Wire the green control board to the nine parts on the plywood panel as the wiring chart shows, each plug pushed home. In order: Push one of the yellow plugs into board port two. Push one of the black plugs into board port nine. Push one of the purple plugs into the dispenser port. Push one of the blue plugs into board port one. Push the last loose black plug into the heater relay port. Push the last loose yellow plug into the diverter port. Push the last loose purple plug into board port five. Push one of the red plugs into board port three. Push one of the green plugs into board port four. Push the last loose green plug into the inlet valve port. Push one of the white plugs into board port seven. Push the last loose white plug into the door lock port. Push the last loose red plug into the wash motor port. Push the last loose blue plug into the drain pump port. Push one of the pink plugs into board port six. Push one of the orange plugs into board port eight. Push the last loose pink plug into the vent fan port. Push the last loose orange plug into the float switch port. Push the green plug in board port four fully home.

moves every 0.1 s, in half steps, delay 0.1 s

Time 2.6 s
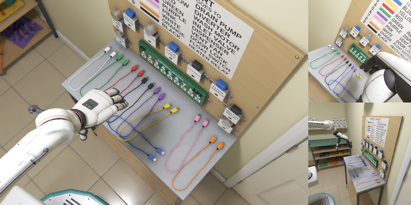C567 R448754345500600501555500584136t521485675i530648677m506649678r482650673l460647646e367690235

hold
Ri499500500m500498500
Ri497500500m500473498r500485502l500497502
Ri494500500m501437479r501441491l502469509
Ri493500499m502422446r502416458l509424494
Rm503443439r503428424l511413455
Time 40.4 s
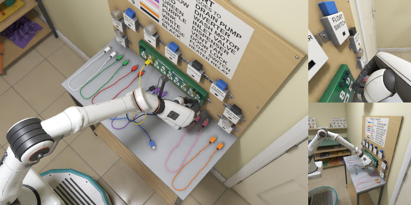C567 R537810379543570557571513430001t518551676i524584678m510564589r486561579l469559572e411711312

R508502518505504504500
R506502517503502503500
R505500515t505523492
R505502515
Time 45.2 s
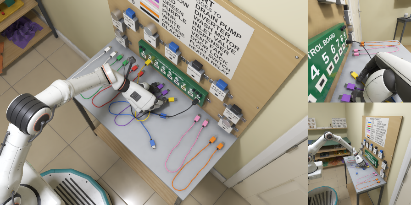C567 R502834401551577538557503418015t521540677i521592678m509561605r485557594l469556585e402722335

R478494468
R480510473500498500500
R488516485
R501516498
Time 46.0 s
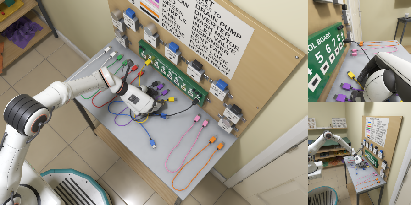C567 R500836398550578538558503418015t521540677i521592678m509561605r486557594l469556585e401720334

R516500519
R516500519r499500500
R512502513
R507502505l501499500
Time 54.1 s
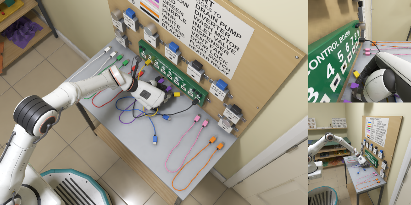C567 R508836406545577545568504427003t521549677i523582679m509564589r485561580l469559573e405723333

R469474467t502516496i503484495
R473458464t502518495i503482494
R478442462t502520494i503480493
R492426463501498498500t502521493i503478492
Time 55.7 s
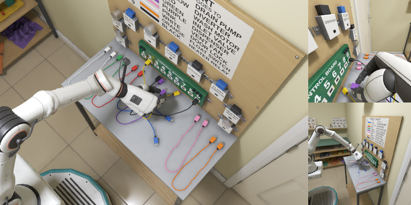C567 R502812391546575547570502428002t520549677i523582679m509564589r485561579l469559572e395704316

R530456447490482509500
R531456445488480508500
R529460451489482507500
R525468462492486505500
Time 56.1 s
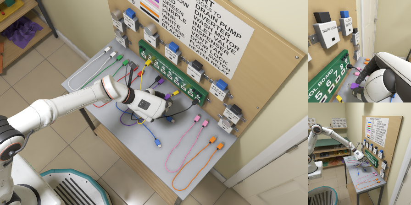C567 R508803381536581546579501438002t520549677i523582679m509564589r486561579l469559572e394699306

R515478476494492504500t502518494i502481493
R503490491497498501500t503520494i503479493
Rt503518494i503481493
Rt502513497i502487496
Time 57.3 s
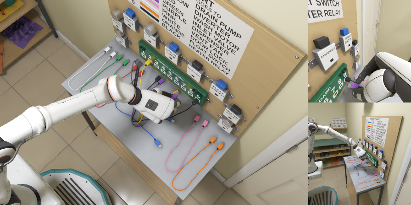C567 R514784376538579547577501436003t520549677i523583679m509564589r486561579l469559572e390695300

R529428513509512493500t502517495i503483494
R536452528507506494500t502519494i503481494
R536476530t502521494i503479493
R528490528501502498500t503522493
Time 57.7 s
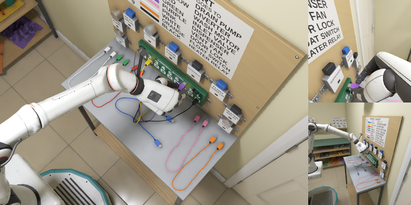C567 R520771379545575549573501432003t520549677i523582679m509564589r486561579l469559572e391696302

R515496516i504478492
hold
Rt503520494i504480493
Rt502514496i502485495
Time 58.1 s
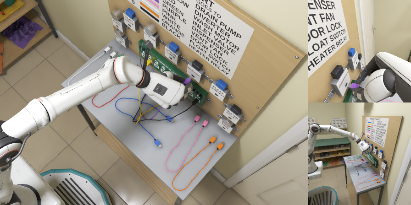C567 R525770384546575548572501431003t520549677i523582679m509564589r486561579l469559572e395699305

Rt502511497i501489496
hold
hold
hold
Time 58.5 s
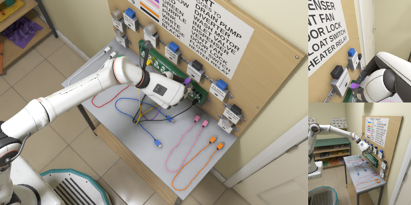C567 R525770384546575549572501431003t520549677i522583679m509564589r486561579l469559572e394699305

R504496501499506508500t502512497i502487496
R507494505499514515500t502513497i502486496
R507496505t502515496i502485495
R503498503499502504500t502517494i503482494
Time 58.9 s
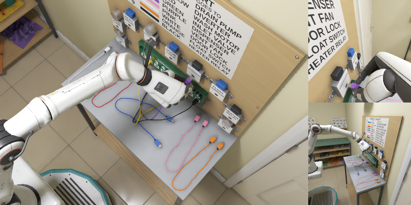C567 R525769384544577546568504427003t520549677i523583679m509564589r486561579l469559572e397701307

R505496504t502520494i503480493
R508496507t502513496i502486496
hold
hold
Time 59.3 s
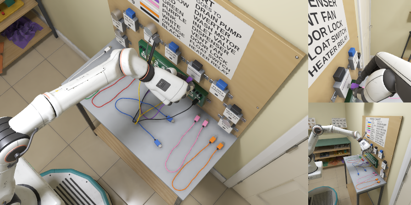C567 R527769386543578545568505427003t519549677i522583679m509564589r486561579l469559572e399702309

Rt504516495i503483494
R500500500t503514496i502485495
Rt504516496i503483495
R501500503502502501500t504520494i504480493
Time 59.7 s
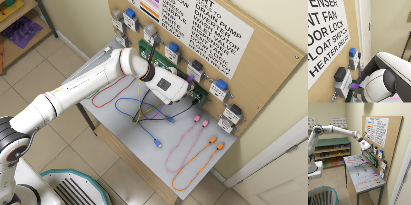C567 R527769386543578545568505427003t519549677i522582679m509564589r486561579l469559572e399702309

R505500508502506501500t504522493i504478492
R507500511501508503500t504524492i504475490
R504498508501506503500t505526491i504474489
R502500507504504501500
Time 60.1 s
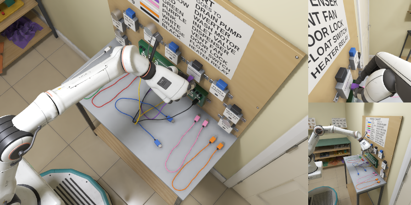C567 R528769387544579544564506424002t518550677i523582679m509564589r486561579l469559572e400704312

R505502510506506502500
R508502514505508504500
R509502516505508504500
R508504518505504504500t509523492
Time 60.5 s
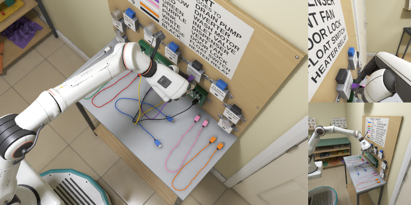C567 R528769387544579543560510421000t516552676i525583679m509564589r486561579l469559572e402706314

R508504518504502501500t507523492
R507504515
hold
hold
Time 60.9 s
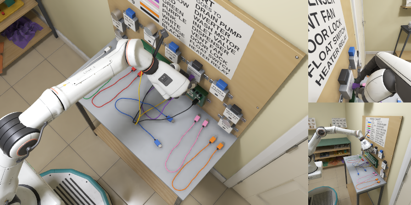C567 R529769389544578543558512419000t515552675i525584679m509564589r486561579l469559572e403707315

hold
R501500503t504511497i500486496
R498498495500500500500t501500500i500499500
R498498495t500499500i500501500
R496498494t500499500i501501500
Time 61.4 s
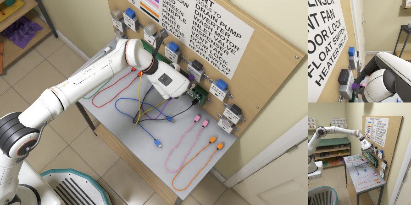C567 R529769388544578543558512419002t515551676i524585680m509564589r486561579l469559572e403707314

R487488489t500499500i500502500
R474478484501502498500t500498500i500502500
R448486496501510492500t502491500i498508499m500499506r500498505l501498504
R426508515499518485500t504492501i498507499
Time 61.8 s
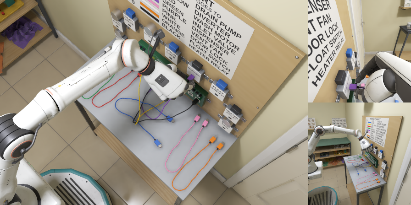C567 R525766386546578543557511418005t515549676i525587680m509564589r486561579l469559572e400704312

R418534531498524482500t505494501i498504499m500498511r500497510l501498508
R424554533498528482500m500500506r500499506l501499506
R447582527498530489500t502499500i498499499m500501506r500500505l500500505
R473602520498532495500m500500503r500500503l500500502
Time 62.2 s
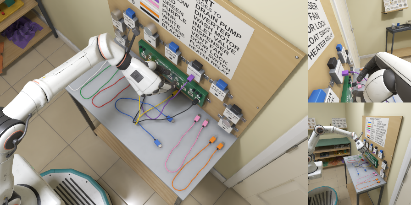C567 R509775392563571533542505409015t520541677i523593678m509562600r486558589l470556581e393704317

R493612514498530499500m500500503r500500503l500500503
R498612512500528500500t501500500m500500503
R498610510500526500500m499500503r500499502
R500608506500524500500l501499501
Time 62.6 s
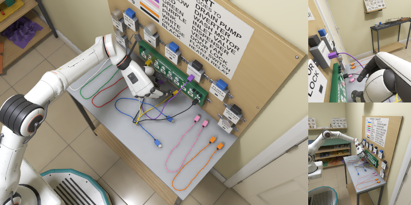C567 R507799394569570517520503402015t521541677i521593678m509562603r486559592l469556584e399718332

R502610501500522500500r500499501
R503606493500522500500m500500501r500499501
R501588475502522501500i501499500
R500568455502522501500m499500501
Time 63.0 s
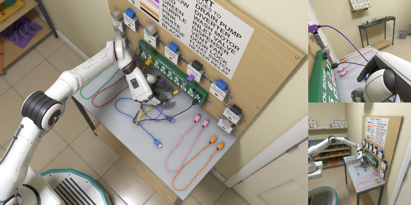C567 R508823393571570504502503400015t521541677i521593678m509562605r486557594l470555585e406737344

R498538435500522500500
R494514423499520502500
R491502426501516503500
R492500442502512501500i499500500m501500500
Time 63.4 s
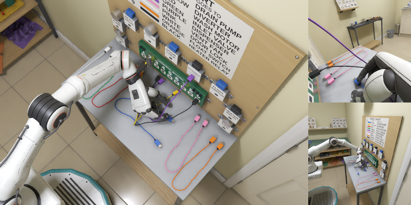C567 R507831379571570493486503401015t521541677i523592678m508562605r486557594l470555585e410740343

R495498468
hold
R499498497i499500500
hold
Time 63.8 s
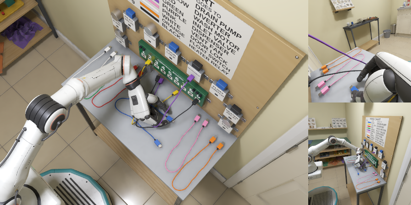C567 R506831373570571491483504402015t521541677i522592678m509561605r486557594l470555585e410736340

R501500498
R511508498500498500500i499499500
R520516499
R518518498500498500500
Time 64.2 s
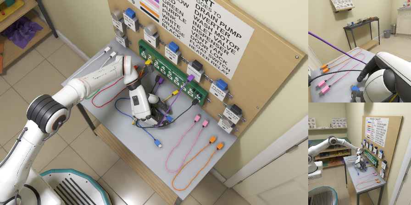C567 R508832373570571491483504401015t521541677i521592678m509561605r486557594l470555585e411737341

R509516499
R501516498
R499516497m500501501
R499510497
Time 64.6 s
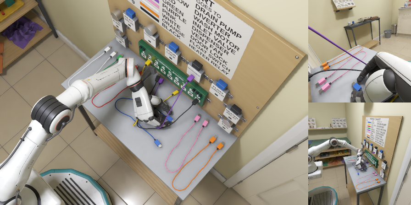C567 R510836373570571491484503401014t521541677i521592678m509561605r486557594l470555585e412741341

hold
hold
hold
Rm499500500
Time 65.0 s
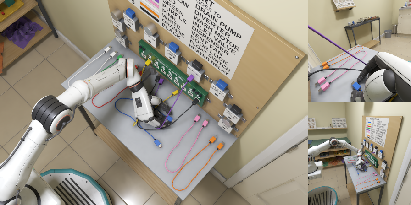C567 R510837373570571491484503401014t521541677i521591678m509562606r486557594l470555585e413741342

Ri499501500
hold
hold
Rt500505500i500496500
hold
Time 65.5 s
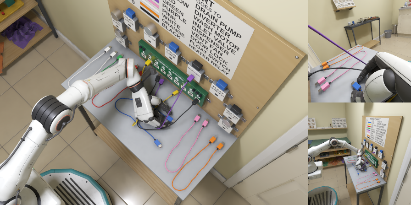C567 R510837373570571491484503401014t521541677i521591678m508562606r486557594l470555585e413741342

Rt500505500i501495500
Rt500505500i501495500
Ri501495500m501500500
Rt499502500i499500500
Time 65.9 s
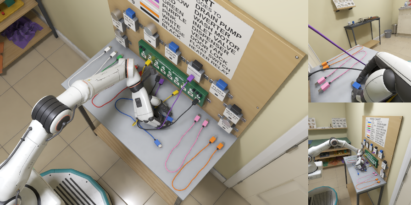C567 R510837373570571491484503401006t522547677i523586678m508562606r486557594l470555585e413741342

Rt500506498i500494498m500500499r500500499l500500499
Rt500512496i501488496m500500495r500500496l501501496
Rt501516495i503484495
Rm500500495r500500496l501501496
